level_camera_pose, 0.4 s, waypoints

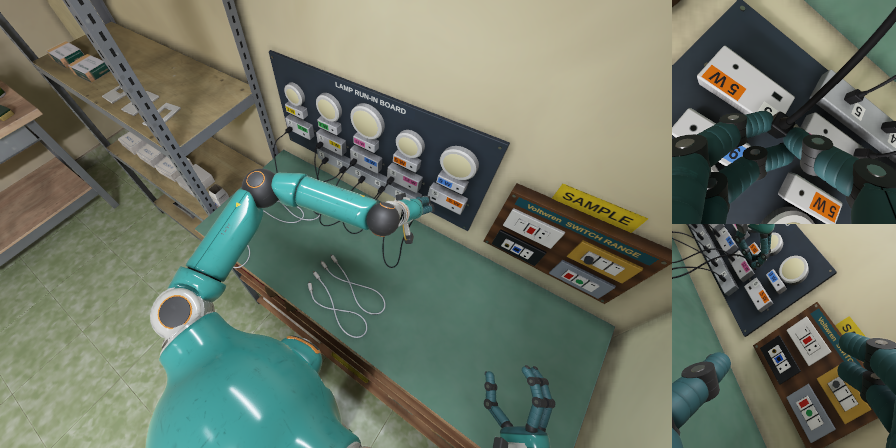R 297 765 120, 2 -7 100, 52 -85 -7, 79, tips 0 -48 146, 12 47 147, -12 48 147. L 173 757 560, 49 61 62, -86 45 24, 0, tips 0 9 144, 12 -15 147, -12 1 142. Base. Camera 1024, -6 83 55, 100 7 0
R574691280502493600552415493079t500500500i500500500m500500500 L543689390549561562414545524000t500500500i500500500m500500500 B500500500

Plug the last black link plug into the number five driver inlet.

R574691280502493600552415493080 Lt500486493i500525488m500504498
